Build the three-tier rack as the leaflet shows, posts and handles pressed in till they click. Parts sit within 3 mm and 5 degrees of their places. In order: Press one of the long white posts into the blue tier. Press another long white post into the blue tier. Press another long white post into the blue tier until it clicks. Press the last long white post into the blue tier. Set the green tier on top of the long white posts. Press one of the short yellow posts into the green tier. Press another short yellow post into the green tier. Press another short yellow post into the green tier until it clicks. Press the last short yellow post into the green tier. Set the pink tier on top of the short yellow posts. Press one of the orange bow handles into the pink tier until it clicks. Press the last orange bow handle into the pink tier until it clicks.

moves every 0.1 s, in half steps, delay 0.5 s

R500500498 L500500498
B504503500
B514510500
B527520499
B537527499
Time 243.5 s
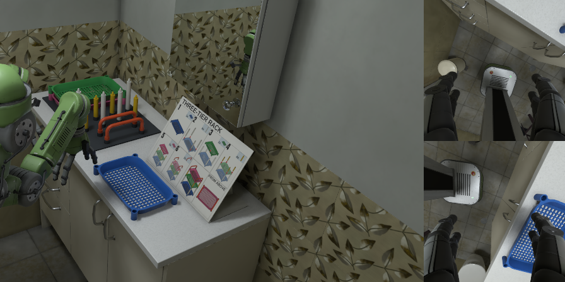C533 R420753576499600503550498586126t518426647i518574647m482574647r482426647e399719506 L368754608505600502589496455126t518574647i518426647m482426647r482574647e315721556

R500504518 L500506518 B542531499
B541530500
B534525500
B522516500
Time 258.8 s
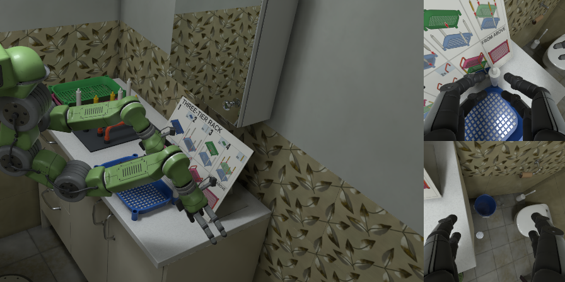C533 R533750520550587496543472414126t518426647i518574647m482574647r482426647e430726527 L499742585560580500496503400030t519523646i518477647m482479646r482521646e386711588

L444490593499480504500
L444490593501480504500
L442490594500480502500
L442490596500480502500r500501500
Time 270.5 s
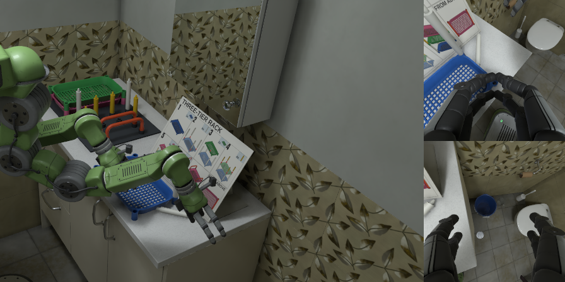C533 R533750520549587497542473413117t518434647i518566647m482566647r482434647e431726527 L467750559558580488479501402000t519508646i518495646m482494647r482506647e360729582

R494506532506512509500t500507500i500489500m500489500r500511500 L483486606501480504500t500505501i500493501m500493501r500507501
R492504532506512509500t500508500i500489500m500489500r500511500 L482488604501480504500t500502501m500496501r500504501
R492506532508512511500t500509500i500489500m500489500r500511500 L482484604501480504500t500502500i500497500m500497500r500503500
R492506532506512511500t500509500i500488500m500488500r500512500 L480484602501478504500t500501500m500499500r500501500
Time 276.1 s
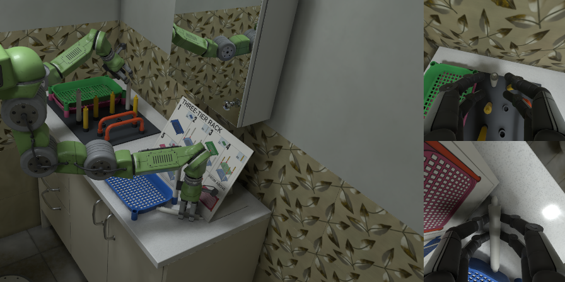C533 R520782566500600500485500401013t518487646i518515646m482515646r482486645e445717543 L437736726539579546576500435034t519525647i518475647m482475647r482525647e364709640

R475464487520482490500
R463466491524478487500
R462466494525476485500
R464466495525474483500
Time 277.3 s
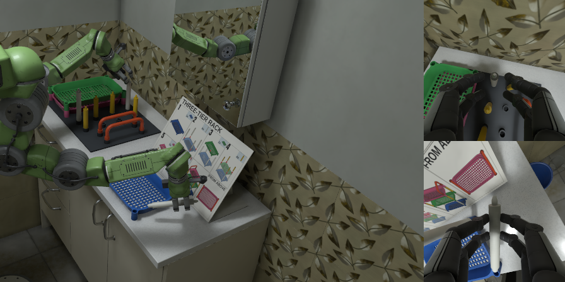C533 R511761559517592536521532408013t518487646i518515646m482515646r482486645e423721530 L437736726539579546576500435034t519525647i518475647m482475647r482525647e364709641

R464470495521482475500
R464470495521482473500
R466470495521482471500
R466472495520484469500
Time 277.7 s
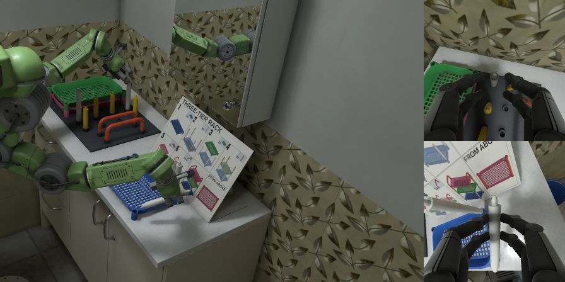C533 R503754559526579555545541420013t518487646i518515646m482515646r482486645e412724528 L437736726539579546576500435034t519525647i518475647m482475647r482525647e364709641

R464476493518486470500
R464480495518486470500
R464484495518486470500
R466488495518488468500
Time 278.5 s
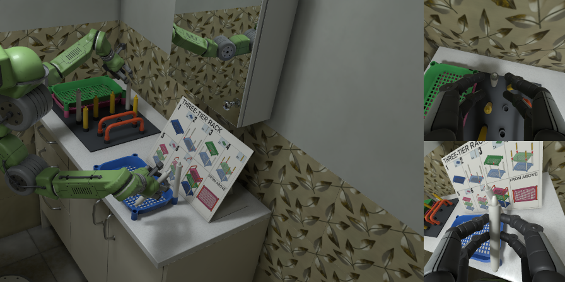C533 R490742557537548580576534444013t518487646i518515646m482515646r482486645e393729530 L437736726539579546576500435034t519525647i518475647m482475647r482525647e364709641

R467504497516494466500
R467506497516496466500
R471508496516498470500
R481522496511498482500
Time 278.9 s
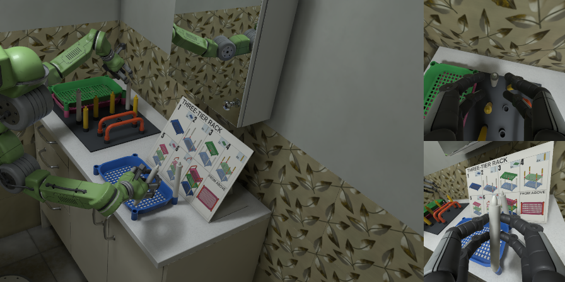C533 R482740557541527587586520453013t518487646i518515646m482515646r482486645e386731535 L437736726539579546576500435034t519525647i518475647m482475647r482525647e364709641

R491532498504498491500
R498522498
hold
hold
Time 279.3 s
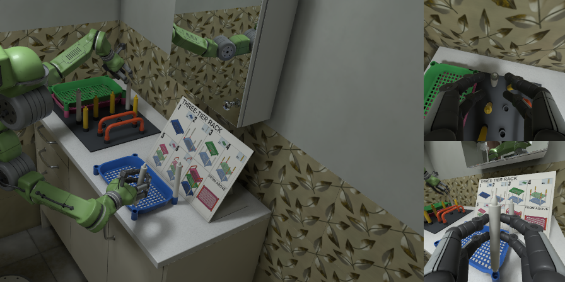C533 R476741556542506590590503457013t518487646i518515646m482515646r482486645e382733538 L437736726539579546576500435034t519525647i518475647m482475647r482525647e364709641

Rt500526486i500461475m500462475r500536478e496510503
hold
hold
hold
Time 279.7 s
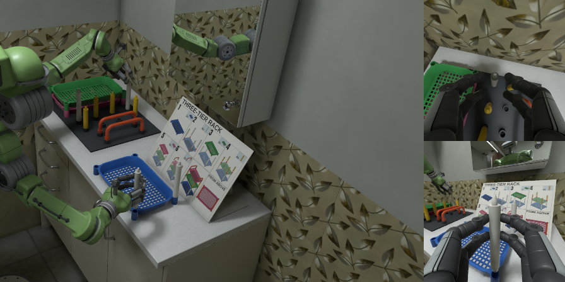C533 R474745556542500591591499458013t518487646i518515646m482515646r482486645e383734538 L437736726539579546576500435034t519525647i518475647m482475647r482525647e364709641

hold
hold
R499500496
hold
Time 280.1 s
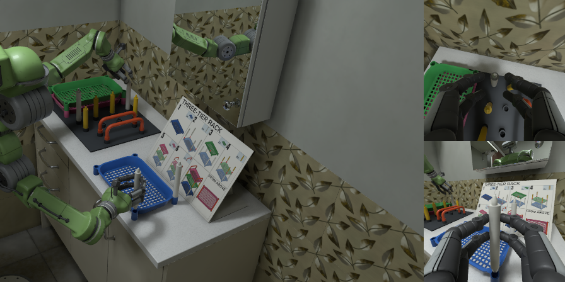C533 R474745556542500591591499458013t519487646i518515646m482515646r482486646e382735538 L437736726539579546576500435034t519525647i518475647m482475647r482525647e364709641

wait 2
R496504499
R496512501
R496518501
R498522500
R498526498
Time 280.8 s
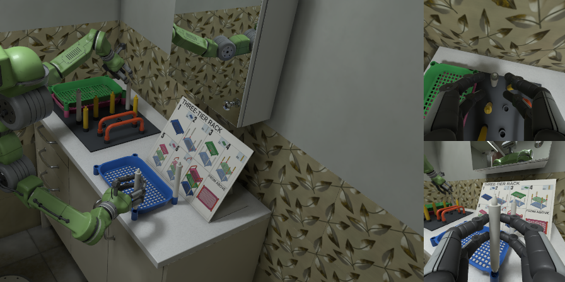C533 R474745556542500591591499458013t519487646i518515646m482515646r482486646e383735538 L437736726539579546576500435034t519525647i518475647m482475647r482525647e364709641

R498526498
R498526498496500501500
R498526498494500501500
R496526499495500503500t500526485i500462477m500463477r500537477
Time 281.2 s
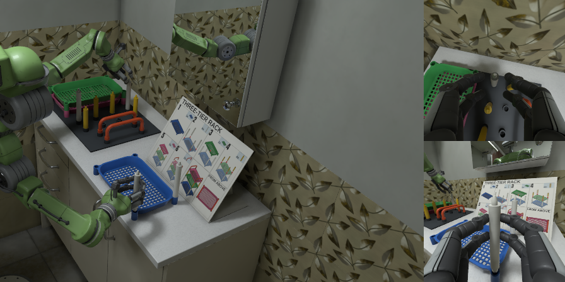C533 R474749556542500591591499458013t519487646i518515646m482515646r482486646e383736538 L437736726539579546576500435034t519525647i518475647m482475647r482525647e364709641

hold
hold
hold
R498512498500500502500
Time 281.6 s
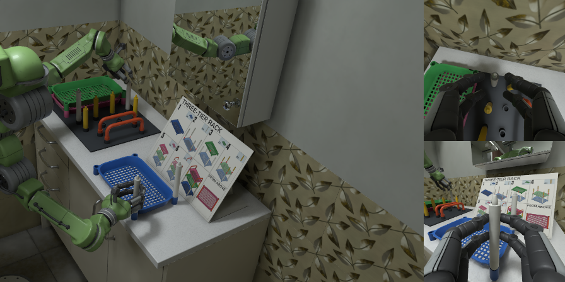C533 R474753556542501591591497458013t519487646i518515646m482514646r482485646e383736538 L436736726540579546576500435034t519525647i518475647m482475647r482525647e364709641

R498502500502498502500t499520490i500470484m500471484r500529484
R500500498502498502500t500507497i500489496m500489496r500511496
Rt501500500i500500501m500500501r500499500
R498500498t501499500i500501500m500501500r500499500
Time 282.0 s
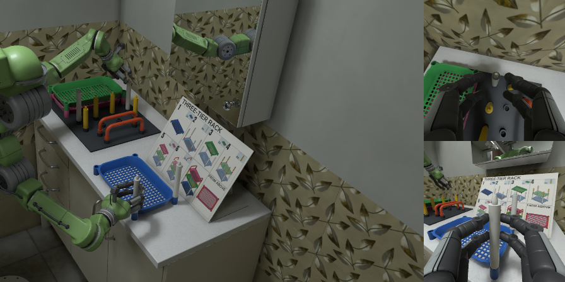C533 R474753556542501591591497458013t519487646i518515646m482514646r482486646e383736538 L436736726540579546576500435034t519525647i518475647m482475647r482525647e364709641

Rt500499500i500502500m500501500r500499500
Rt500499499i500502499m500501499r500499499 L498498498
Rt500495500i500505500m500505500r500495500
Rt499494500m500506500
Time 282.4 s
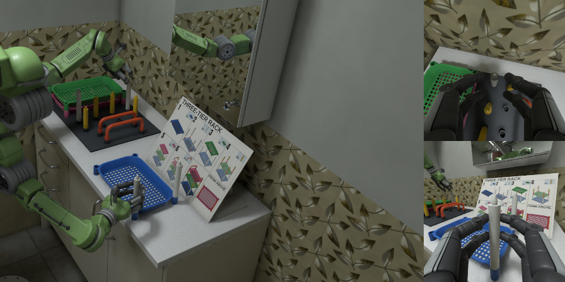C533 R474752556542500591591498458016t519485646i518516646m482516646r482484646e383737538 L437736726539579546576500435034t519525647i518475647m482475647r482525647e364709641

Rr500496501
Rm500502500
R497498495r500498500
R490498482r500499500
R485496466t500499500r500499500
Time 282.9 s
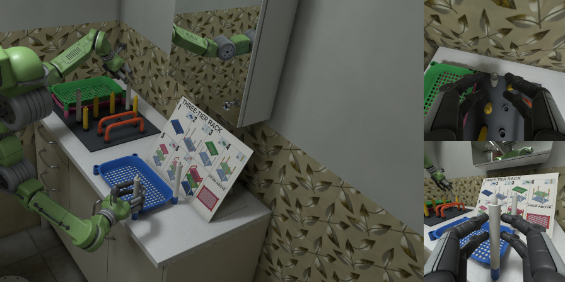C533 R474753556542500591591498458024t520481646i518521646m482520646r482481646e383736538 L437736726539579546576500435034t519525647i518475647m482475647r482525647e364709641

R486492450496502503500
R492488440491504508500t500498500i500502500m500501500r500498500
R510488451483508516500
R530490465478510521500i500502500m500502500r500498500
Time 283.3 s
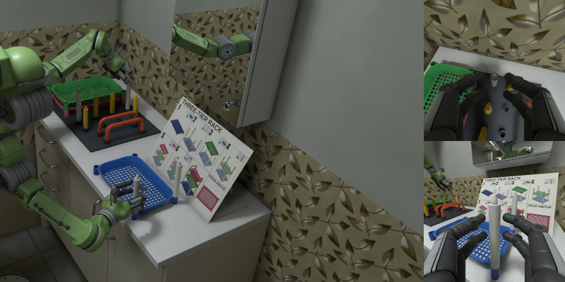C533 R473752555542500591591498458029t519478646i518523646m482523646r482478646e384736538 L437736726539579546576500435034t519525647i518475647m482475647r482525647e364709641

R541492473474512524500
R543494473474516524500t500498500i500502500m500502500r500498500
R541494473474518522500
R541494473475520519500t500498500i500502500m500502500r500498500
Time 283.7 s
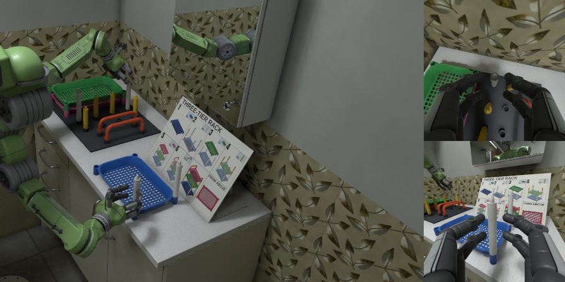C533 R472751545544506590590500456032t519476646i518524647m482523646r482476646e387735539 L437736726539579546576500435034t519525647i518475647m482475647r482525647e364709641

R542494475475520519500
R542496475475522519500t500498500i500502500m500502500r500498500
R541496473475524517500
R541496473475524515500t500498500i500502500m500502500r500498500
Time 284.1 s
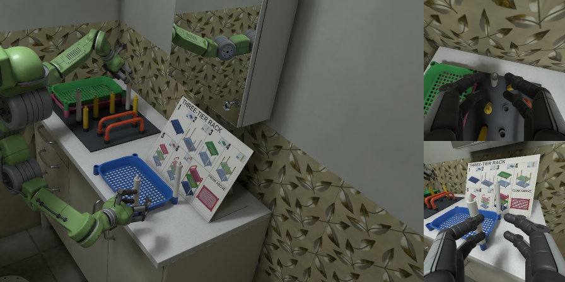C533 R482751538550533580584507445036t519474646i518526647m482526647r482474646e390734535 L437736726539579546576500435034t519525647i518475647m482475647r482525647e364709641

R542496475474524513500
R542496475476526513500t500498500i500502500m500502500r500498500
R542496475476528513500e524504487 Le500496502
R540496475476528511500i500502500m500502500r500498500
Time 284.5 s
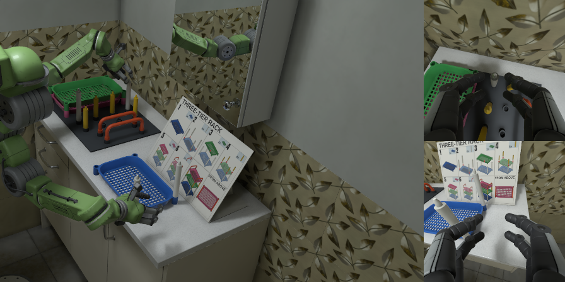C533 R490750533554551567575507434039t519472646i518527647m482527647r482472647e393733532 L437736726539579546576500435034t519525647i518475647m482475647r482525647e364709641

R542496475477528507500
R542498475477528507500t500498500i500502500m500502500r500498500
R542498477476530505500
R542498477476530503500i500502500m500502500r500498500
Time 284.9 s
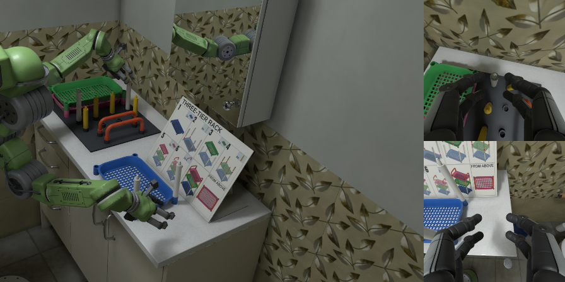C533 R500751528558567546561502421043t519470646i518529647m482529647r482471647e398733529 L437736726539579546576500435034t519525647i518475647m482475647r482525647e364709641

R540500477478528502500
R536498478480526500500
R530498479484518499500
R525500481490510500500
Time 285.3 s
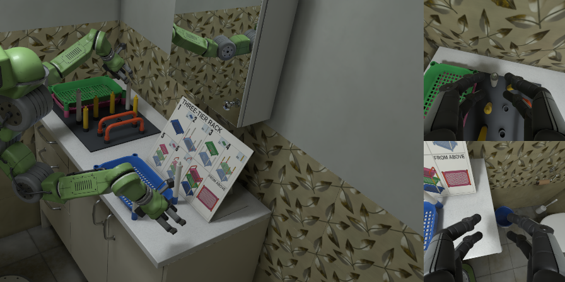C533 R510750522560577521543490410046t519469646i518531647m482531647r482469647e404733527 L437736726539579546576500435034t519525647i518475647m482475647r482525647e364709641

R513498485
hold
hold
hold
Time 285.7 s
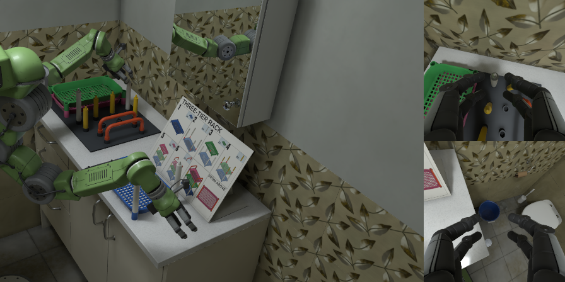C533 R519750517561579497525476406049t519468646i518533647m482532647r482467647e411732527 L437736726539579546576500435034t519525647i518475647m482475647r482525647e364709641

hold
hold
R496500501
hold
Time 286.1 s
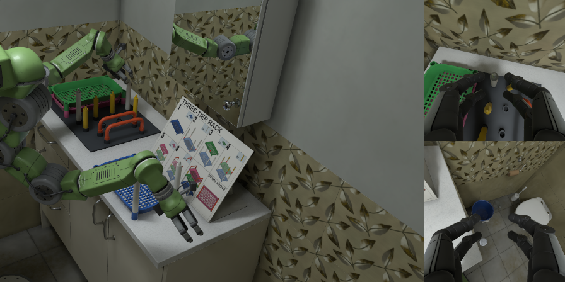C533 R521750514561579493523474406049t519468646i518533647m482532647r482467647e413732527 L437736726539579546576500435034t519525647i518475647m482475647r482525647e364709641

R498498500
hold
hold
Re494490501 L500514502
L501532504t500499500i500501500m500501500r500499500
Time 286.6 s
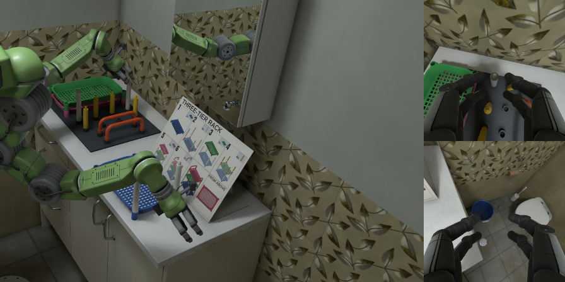C533 R521750514561579493523474406049t519468646i518533647m482532647r482467647e413732527 L437736726539579546576500435034t519525647i518475647m482475647r482525647e364709641

L503544505t500494498i500509497m500509497r500491497
L504550507t500498500i500503500m500502500r500497500
L504540507t500496500i500504500m500504500r500496500
L501532504t500497501i500502501m500502501r500497501
L498518500t500496500i500504500m500504500
L498504498t500496500i500504500m500504500r500496500
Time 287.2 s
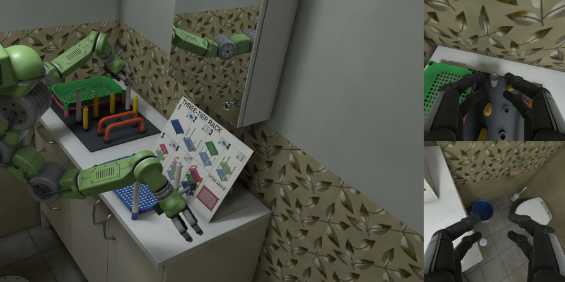C533 R521750514561579493523474406049t519468646i518533647m482532647r482467647e412731527 L438740726539579546576500435032t519524647i518476647m482476647r482524647e364709640

Lt500495500i500504500m500504500r500495500
Lt500498500i500501500m500504500
Lt500501500i500499500m500504500r500495500
Lm500504501r500495500
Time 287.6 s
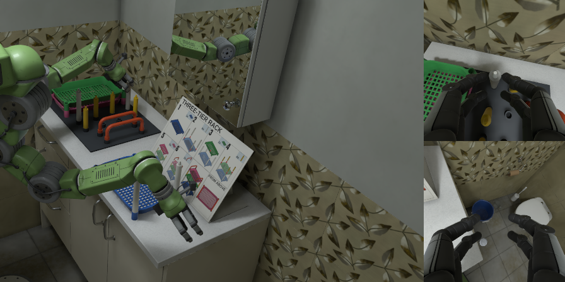C533 R521750515561579493523474406049t519468646i518533647m482532647r482467647e412731527 L439749728539579546576500435022t519519646i518481646m482481646r482518646e364711641

Lm500504501r500495500
Lm500505500r500495500
Lm500506500r500495500
Lm500506500r500496500
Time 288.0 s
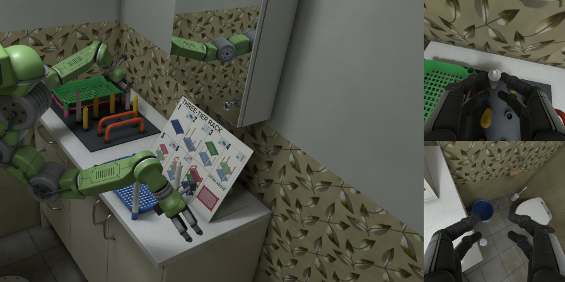C533 R521750514561579493523474406049t519468646i518533647m482532647r482467647e412731527 L439749728539579546576500435018t519516647i518483647m482486646r482513646e364711641

Lt500489496i500515494m500514493r500487493
Lt500472485i500539478m500536474r500464474
Lt500493498i500510497m500512495r500489495
Lt500477488i500532482m500534478r500467478
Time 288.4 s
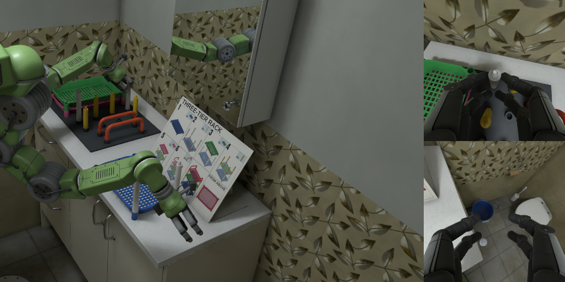C533 R521750514561579493523474406049t519468646i518533647m482532647r482467647e412731527 L439749728539579546576500435020t519518647i518482647m482491647r482507647e364711641

Lt500463475i500549461m500549454r500452455
Lt500459469i500553452m500552444r500449445
L498496498r500449445
L498482498t500461471
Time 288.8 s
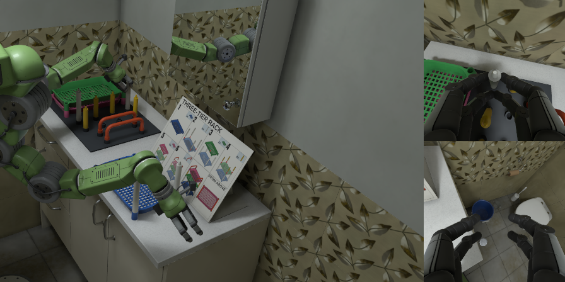C533 R521750514561579493523474406049t519468646i518533647m482532647r482467647e412731527 L439749728539579546576500435014t519515646i518485646m482495646r482505646e364711641

L497464496
L496448482500502500500i500554452
L497438464500506500500
L494438440498510500500
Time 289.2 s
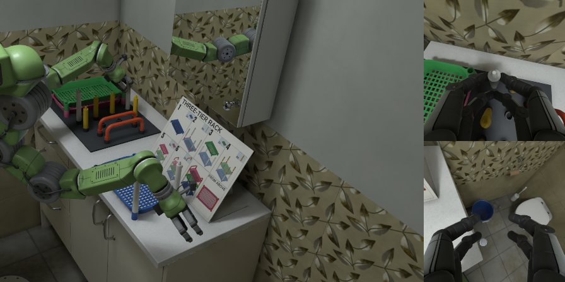C533 R521750514561579493523474406049t519468646i518533647m482532647r482467647e412731527 L439749728539579546576500435012t519513645i518485645m482496646r482504645e364711641

L492442420498510502500
L492444412498512502500
L494446409498514502500
L497454407498514500500
